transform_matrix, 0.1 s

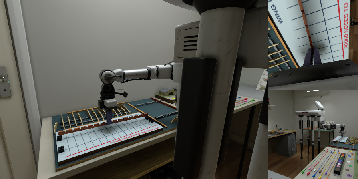R 624 119 67, 0 0 -100, -100 6 0, 6. Base. Camera -5 346 388, 84 -49 -24, -51 -86 0
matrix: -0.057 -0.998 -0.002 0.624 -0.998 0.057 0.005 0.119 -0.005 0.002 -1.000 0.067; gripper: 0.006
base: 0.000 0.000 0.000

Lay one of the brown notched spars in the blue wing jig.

matrix: -0.056 -0.998 -0.002 0.625 -0.998 0.056 0.005 0.118 -0.005 0.002 -1.000 0.065; gripper: 0.000
